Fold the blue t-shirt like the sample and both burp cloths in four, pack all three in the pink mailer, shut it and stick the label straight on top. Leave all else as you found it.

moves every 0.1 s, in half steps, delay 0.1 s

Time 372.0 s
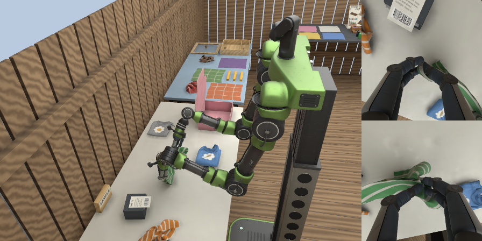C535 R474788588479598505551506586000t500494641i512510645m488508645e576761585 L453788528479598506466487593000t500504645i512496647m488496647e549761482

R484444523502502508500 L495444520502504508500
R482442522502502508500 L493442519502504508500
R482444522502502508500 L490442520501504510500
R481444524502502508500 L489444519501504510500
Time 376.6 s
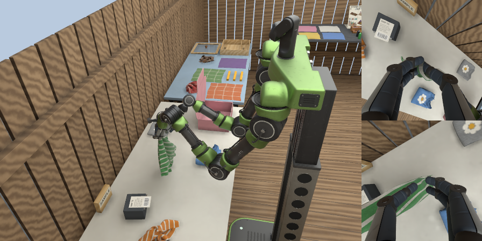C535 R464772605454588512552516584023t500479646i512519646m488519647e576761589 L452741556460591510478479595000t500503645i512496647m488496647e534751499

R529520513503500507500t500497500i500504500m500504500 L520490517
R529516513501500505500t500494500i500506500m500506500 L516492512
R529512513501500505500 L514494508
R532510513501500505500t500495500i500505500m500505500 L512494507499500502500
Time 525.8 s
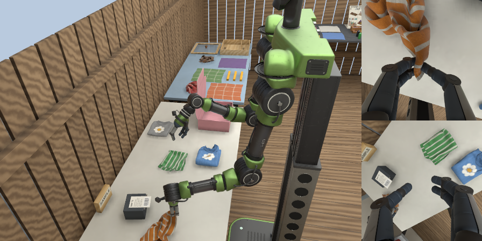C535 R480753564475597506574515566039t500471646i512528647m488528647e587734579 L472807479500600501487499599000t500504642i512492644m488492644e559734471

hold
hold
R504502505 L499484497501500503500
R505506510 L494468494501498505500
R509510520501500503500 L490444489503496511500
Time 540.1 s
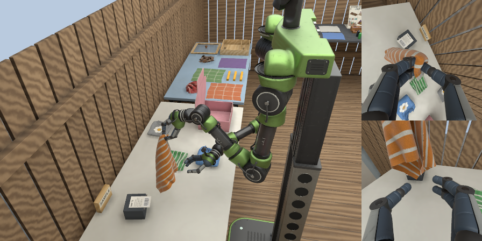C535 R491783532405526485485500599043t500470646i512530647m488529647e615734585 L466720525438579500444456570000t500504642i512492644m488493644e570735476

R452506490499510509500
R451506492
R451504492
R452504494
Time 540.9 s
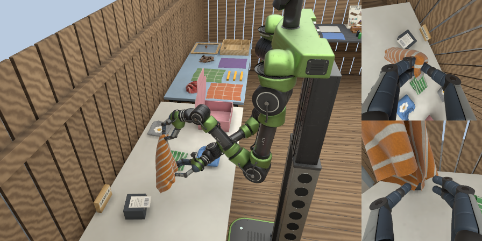C535 R475785529403521490490500600043t500470646i512530647m488529647e600735579 L466720525438579500444456570000t500504642i512492644m488493644e570735476

R491500499
hold
hold
hold
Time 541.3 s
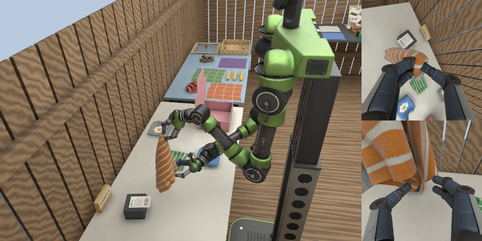C535 R473785529403521490490500600043t500470646i512530647m488529647e598735578 L466720525438579500444456570000t500504642i512492644m488493644e570735476

Rt500505500i500494500m500495500
hold
Rt500505500m500495500
Rt500505500i500494500m500495500
Rt500505500i500494500m500495500
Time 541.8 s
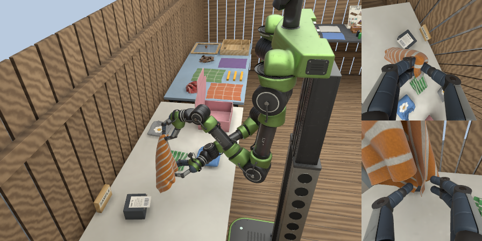C535 R473785529403521490490500600033t500475646i512524647m488524647e598735578 L466720525438579500444456570000t500504642i512492644m488493644e570735476

Rt500505500i500494500m500495500
Rt500505500i500494500m500495500
Rt500505500i500494500m500495500
Rt500505500i500494500m500495500
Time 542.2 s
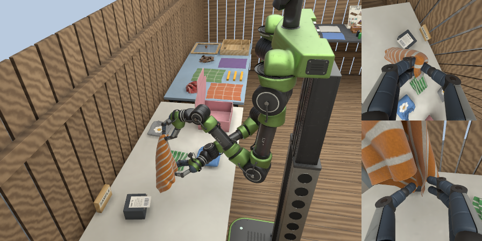C535 R473785529403521490490500600020t500481646i512517647m488519647e598735578 L466720525438579500444456570000t500504642i512492644m488493644e570735476

Rt500505500i500494500m500495500
Rt500505500i500494500m500495500
Rt500505500i500494500m500495500
Rt500505500i500494500m500495500
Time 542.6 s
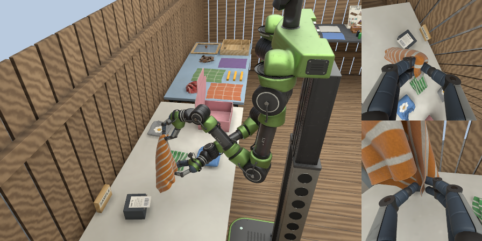C535 R473785529403521490490500600008t500487646i512510647m488513647e598735578 L466720525438579500444456570000t500504642i512492644m488493644e570735476

Rt500505500i500494500m500495500
Rt500505500i500494500m500494500
Rt500505500i500494500m500494500
Rt500506500i500495499m500494500
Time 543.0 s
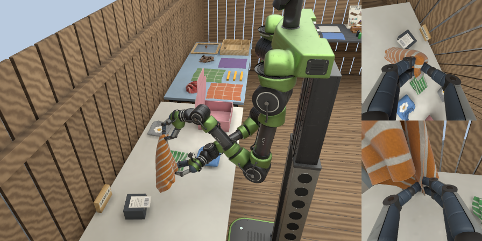C535 R473785529403521490490500600000t500492646i512505648m488507647e598735578 L466720525438579500444456570000t500504642i512492644m488493644e570735476

Rt500507499m500494499
Rt500512494i500488495m500491496
Rt500522487i500481490m500483491
Rt500528482i500475486m500477487
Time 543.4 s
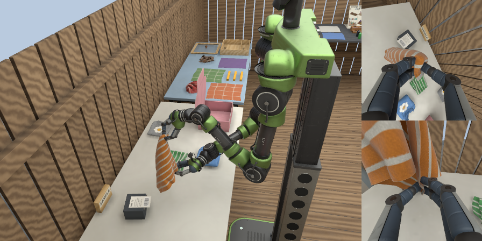C535 R473785529403521490490500600000t500493647i512504648m488505648e598735578 L466720525438579500444456570000t500504642i512492644m488493644e570735476

Rm500478488
Rt500526484
Ri500478488
Rm500480489
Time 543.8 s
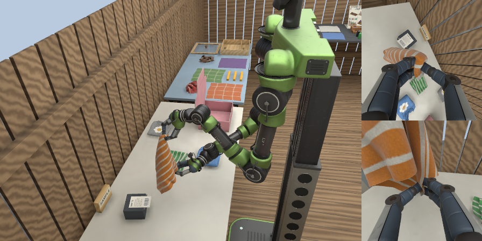C535 R473785529403521490490500600000t500495646i512502647m488503647e598735578 L466720525438579500444456570000t500504642i512492644m488493644e570735476

hold
hold
hold
hold
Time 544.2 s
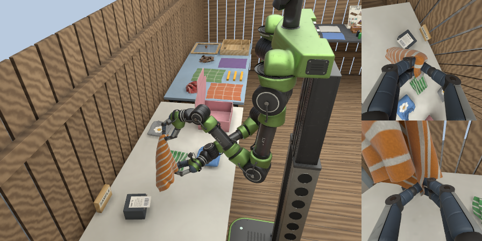C535 R473785529403521490490500600000t500495646i512502647m488503647e598735578 L466720525438579500444456570000t500504642i512492644m488493644e570735476

hold
hold
hold
hold
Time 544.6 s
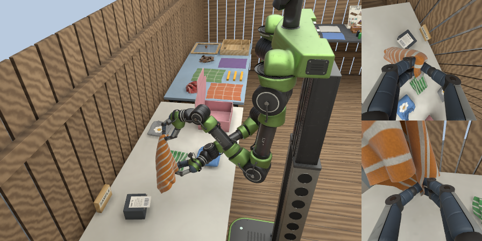C535 R473785529403521490490500600000t500495646i512502647m488503647e598735578 L466720525438579500444456570000t500504642i512492644m488493644e570735476

hold
hold
hold
hold
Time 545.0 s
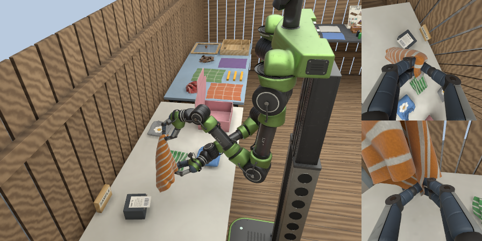C535 R473785529403521490490500600000t500495646i512502647m488503647e598735578 L466720525438579500444456570000t500504642i512492644m488493644e570735476

hold
hold
hold
hold
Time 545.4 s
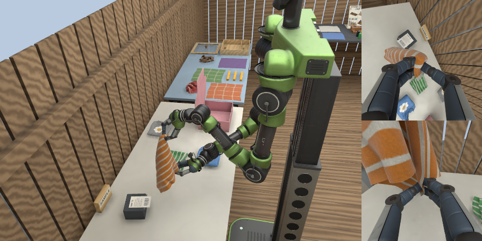C535 R473785529403521490490500600000t500495646i512502647m488503647e598735578 L466720525438579500444456570000t500504642i512492644m488493644e570735476

hold
hold
hold
hold
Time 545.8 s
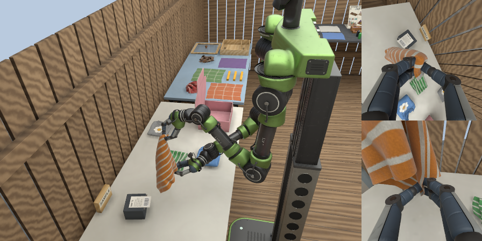C535 R473785529403521490490500600000t500495646i512502647m488503647e598735578 L466720525438579500444456570000t500504642i512492644m488493644e570735476

hold
hold
hold
hold
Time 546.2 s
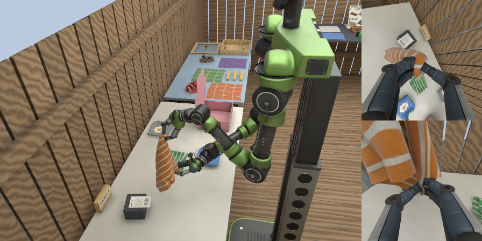C535 R473785529403521490490500600000t500495646i512502647m488503647e598735578 L466720525438579500444456570000t500504642i512492644m488493644e570735476

hold
hold
hold
hold
hold
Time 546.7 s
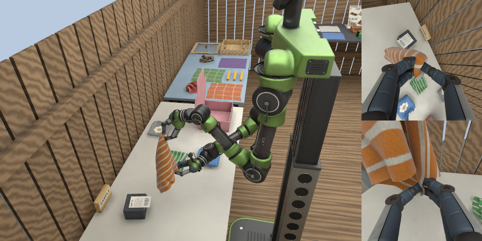C535 R473785529403521490490500600000t500495646i512502647m488503647e598735578 L466720525438579500444456570000t500504642i512492644m488493644e570735476

hold
hold
hold
hold
R506496509507500500500 L503500490500502500500
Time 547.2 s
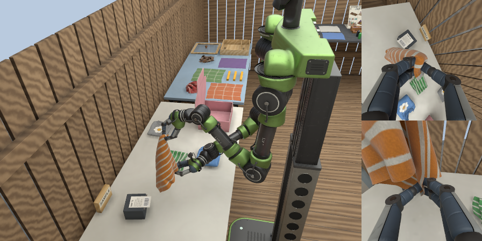C535 R473785529403521490490500600000t500495646i512502647m488503647e598735578 L466720525438579500444456570000t500504642i512492644m488493644e570735476

R510492518514498499500 L503500480503504499500
R517486534527498498500 L503502464504506498500
R521480543535496496500 L502504454507506497500
R522474548543496495500 L502508447508508495500
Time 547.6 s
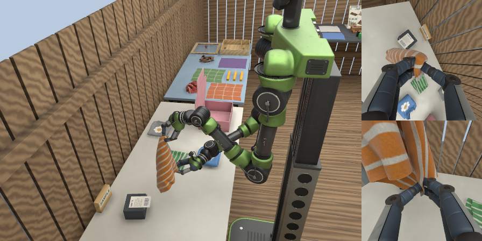C535 R475783533403523492488488599000t500495645i512502647m488503647e603735580 L466721520439579503445455571000t500504642i512492644m488493644e572735474

R522472548544496494500 L502514447508508495500
R520470547546498493500 L502516450508508495500
R517468545546498493500 L503518453508508495500
R516466543546498493500 L502520454506510494500
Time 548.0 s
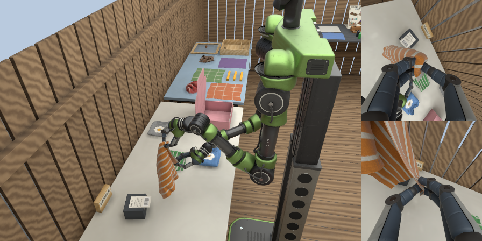C535 R477779540404527495486467593000t500495645i512501647m488503647e608735581 L466723513442581509447454571000t500504642i512492644m488493644e575735473

R514464539545498495500 L503520457505510496500
R513462533545494495500 L503524460502510497500
R508460529544492496500 L504528463498508496500
R508454526544490496500 L504534463495508497500
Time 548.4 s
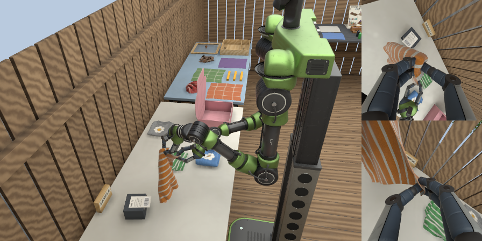C535 R479773547405531500481442579000t500495645i512501647m488503646e612735582 L467727505445582514450454573000t500504642i512492644m488493644e579735472

R508452526544488496500 L504538463493508496500
R506446525546488498500 L503542464493508496500
R507444523544488496500 L505546465493508496500
R506442520544488496500 L505550468493508496500
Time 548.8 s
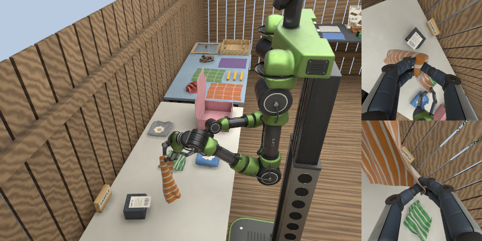C535 R480766551405532501476426563000t500495645i512501647m488503646e613735582 L467733500447584514453457577000t500504642i512492644m488493644e580735472

R506442518544488496500 L504552470493508496500
R504440516544488496500 L504554474493508496500
R503440514544488496500 L505554477492508498500
R503440511544488496500 L508554484494510499500
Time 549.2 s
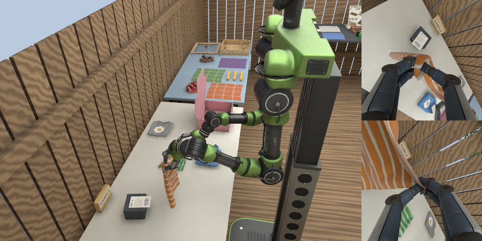C535 R481755554406533503470412537000t500496645i512500647m488503647e610735582 L467743495450586513456462581000t500504642i512492644m488493644e583735473

R502442508544488496500 L507552488494510499500
R499442502543486498500 L510550495500510500500
R498444499543486498500 L510548499505510503500
R497446493543486498500 L511548505510512503500
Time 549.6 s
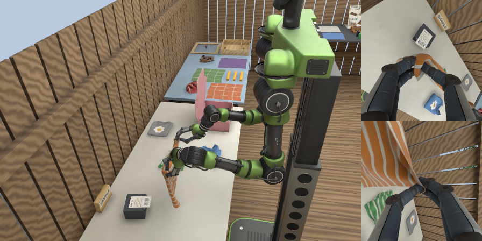C535 R481747555406534504467407515000t500496645i512500647m488503647e607735581 L468751493451586514460463584000t500504642i512492644m488493644e585735473

R495444490542486500500 L513548510511514505500
R492446486542486500500 L515550518511514505500
R490444482544486501500 L516550524510514506500
R488444477544486501500 L517548529510512506500
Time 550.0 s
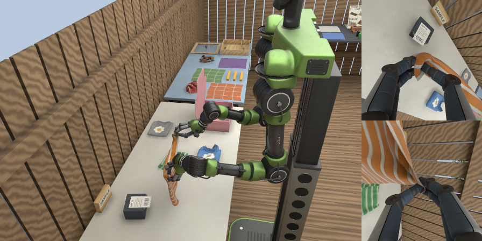C535 R479737553406533504467407486000t500496645i512500647m488503647e599735579 L470761496450583524468456584000t500504642i512492644m488493644e589734474

R488444474544486501500 L519548535513512506500
R487444471542486500500 L518548539513512506500
R486446468542486500500 L519548542511514505500
R487454471538488500500 L517542538509512505500
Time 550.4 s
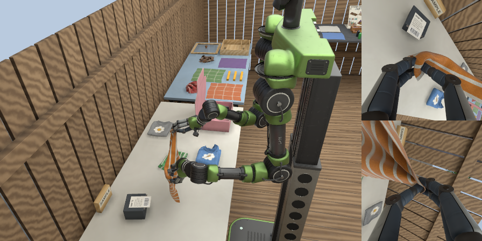C535 R477728548405531504469413461000t500496645i512500647m488504647e592735574 L473769502449580533476450583000t500504642i512492644m488493644e592734474

R490462475529490499500 L515532533507510504500
R495478485519494500500 L510520522
R500488493
hold
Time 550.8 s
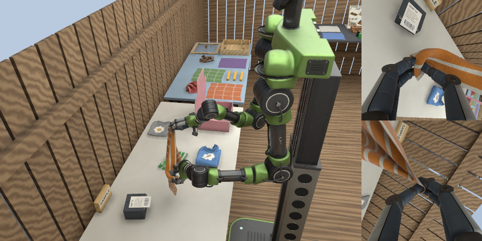C535 R475723545405531504471419448000t500496645i512500647m488504647e588734571 L474773507450578538480447582000t500504642i512492644m488493644e592734473

hold
hold
hold
hold
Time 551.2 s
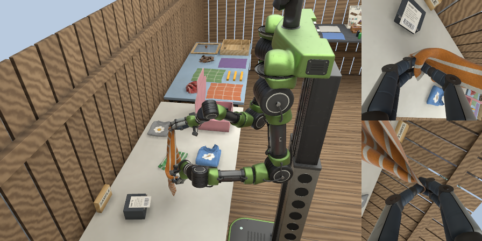C535 R475723545405531504471420448000t500496645i512500647m488504647e588734571 L474773507450578538480447582000t500504642i512492644m488493644e592734473

L502498501
hold
hold
hold
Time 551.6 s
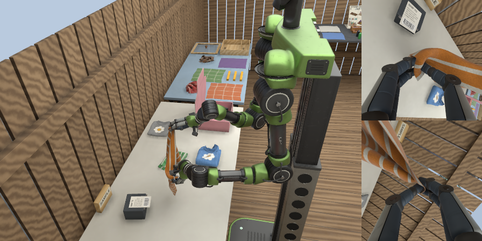C535 R475723545405531504471420448000t500496645i512500647m488504647e588734571 L474773507450578538480447582000t500504642i512492644m488493644e592734473

hold
hold
hold
hold
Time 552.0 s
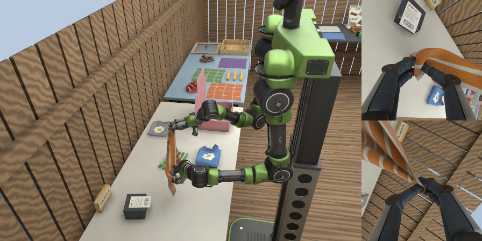C535 R475723545405531504471419448000t500496645i512500647m488504647e588734571 L474773507450578538480447582000t500504642i512492644m488493644e592734473

hold
hold
hold
Lt500490494i500509495m500510495
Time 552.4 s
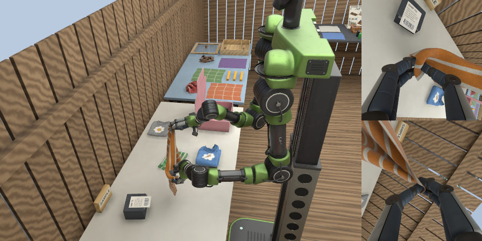C535 R475723545405531504471420448000t500496645i512500647m488504647e588734571 L474773507450578538480447582000t500504642i512492644m488493644e592734473

Lt500507501i500495500m500495500
Lt500523504i500481502m500481502
Lt500527504i500478502m500477502
Li500482502
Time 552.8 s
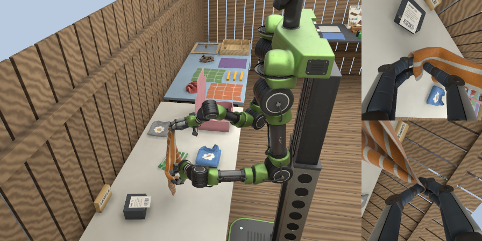C535 R475723545405531504471420448000t500496645i512500647m488504647e588734571 L474773507450578538480447582027t500522645i512478646m488479646e592734473

Lt500509501i500491501
Li500497500m500497500
hold
hold
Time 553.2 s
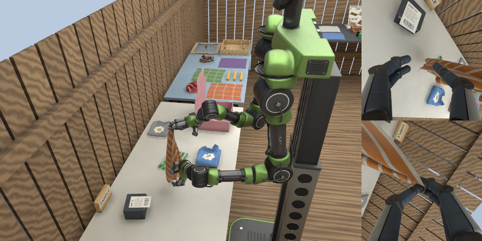C535 R475723545405531504471420448000t500496645i512500647m488504647e588734571 L474773507450578538480447582044t500531646i512470646m488470646e592734473

hold
hold
hold
hold
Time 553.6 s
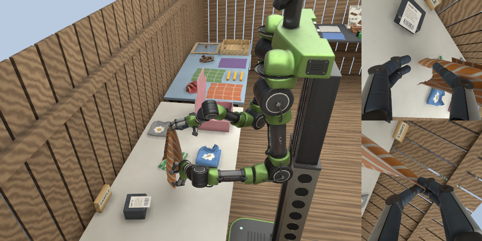C535 R475723545405531504471420448000t500496645i512500647m488504647e588734571 L474773507450578538480447582044t500531646i512470646m488470646e592734473

hold
hold
hold
hold
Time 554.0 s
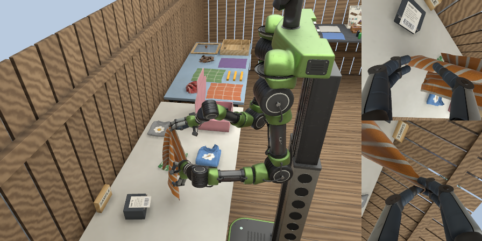C535 R475723545405531504472419448000t500496645i512500647m488504647e588734571 L474773507450578538480447582044t500531646i512470646m488470646e592734473

L511494490
L521488477
L537482459
L546480448
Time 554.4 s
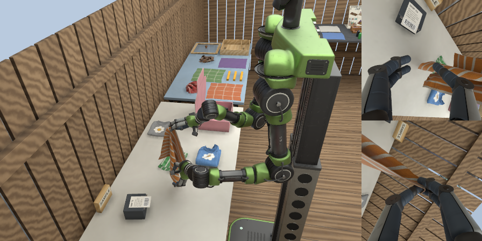C535 R475723545405531504471420448000t500496645i512500647m488504647e588734571 L477772504450578538480447582044t500531646i512470646m488470646e595733474

L547480446
L541482455
L535488470498508508500
L526494483496518518500
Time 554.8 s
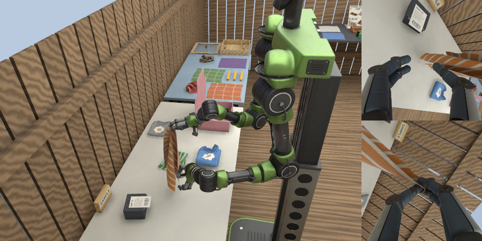C535 R475723545405531504472419448000t500496645i512500647m488504647e588734571 L484769496449577538482447583044t500531646i512470646m488470646e600732478

L521500492493526526500
L519502495491530530500
L519502495490532532500
L519502495489532533500
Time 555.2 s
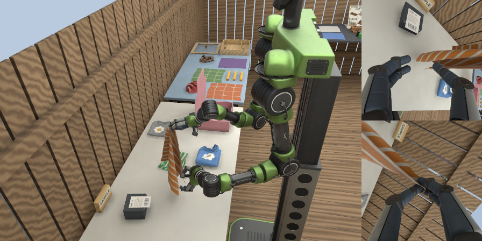C535 R475723545405531504471420448000t500496645i512500647m488504647e588734571 L486769495445571543500449586044t500531646i512470646m488470646e600732480

L518502497489532533500
L515504498490532532500
L514504499490532532500
L513506498490532532500
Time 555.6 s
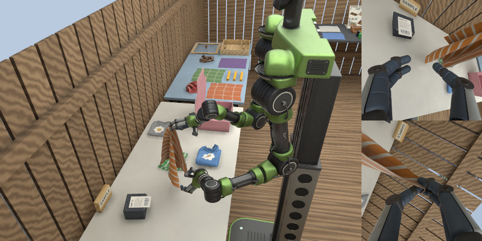C535 R475723545405531504471420448000t500496645i512500647m488504647e588734571 L489770494440562550528458586044t500531646i512470646m488470646e598732481

L513508498489534533500
L512510500489534533500
L512512503490532532500
L511514505490532532500
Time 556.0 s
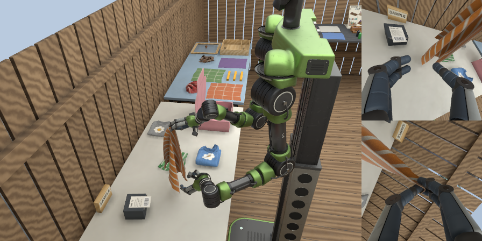C535 R475723545405531504471420448000t500496645i512500647m488504647e588734571 L491771494439554558551471581044t500531646i512470646m488470646e594733481

L510516503490532532500
L509520505490532532500
L508522507490532532500
L506524509490532532500
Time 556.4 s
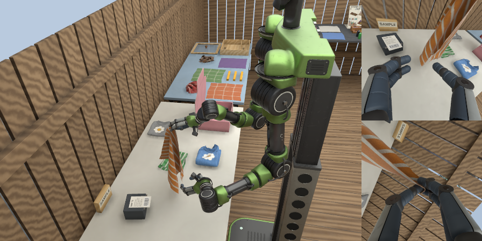C535 R475723545405531504471420448000t500496645i512500647m488504647e588734571 L492774495441547566569486571044t500531646i512470646m488470646e590734479

L506522509491528527500
L505518508492522521500
hold
L505504503499506506500
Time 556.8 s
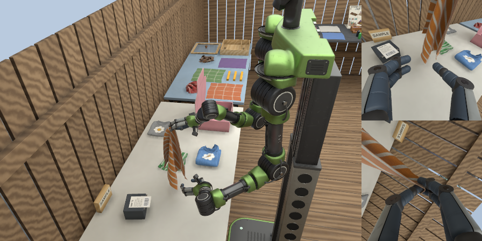C535 R475723544405531504471420448000t500496645i512500647m488504647e588734571 L492777497444542571578498562044t500531646i512470646m488470646e588734478

L503500502
hold
hold
hold
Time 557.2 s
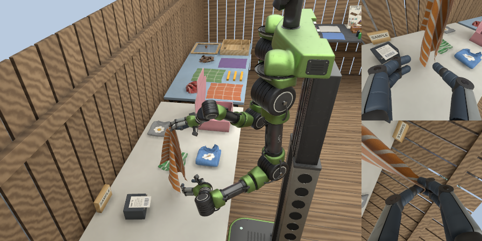C535 R475723545405531504471419448000t500496645i512500647m488504647e588734571 L493778497445542572579500561044t500531646i512470646m488470646e587734478

hold
hold
hold
hold
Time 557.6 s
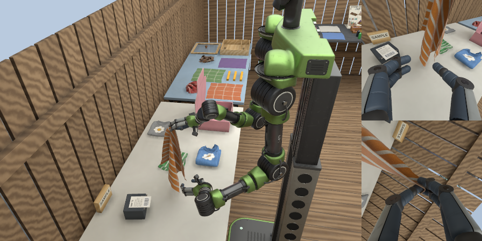C535 R475723545405531504471420448000t500496645i512500647m488504647e588734571 L492778497445542572579500561044t500531646i512470646m488470646e587734478

hold
hold
hold
hold
